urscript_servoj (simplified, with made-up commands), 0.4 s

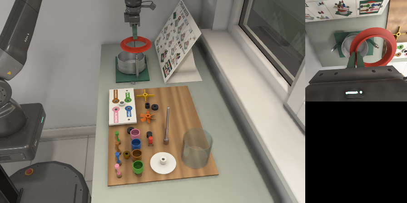R joints -41 52 47 0 81 41, 601 379 195, 0 0 -100, 0 -100 0, 5. Torso joints 458. Base. Camera 542 -761 773, 10 74 -66, 99 -12 0
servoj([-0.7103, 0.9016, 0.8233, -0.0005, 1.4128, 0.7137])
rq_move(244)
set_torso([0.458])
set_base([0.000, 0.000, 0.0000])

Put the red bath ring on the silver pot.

servoj([-0.7999, 0.9770, 0.7838, 0.0019, 1.3765, 0.8023])
rq_move(255)
set_base([0.000, 0.000, -0.0002])
